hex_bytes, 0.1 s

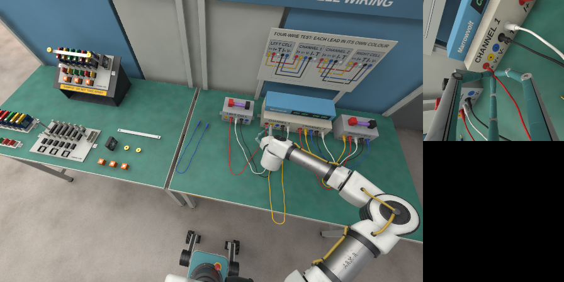R 298 840 520, 19 55 81, -12 83 -54, 6, tips 0 -9 198, 9 4 199, -9 4 199. Base. Camera 889, 0 88 48, 100 1 0

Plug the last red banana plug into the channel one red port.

8027F280E800800800FB1800800800800800800800800800800800800
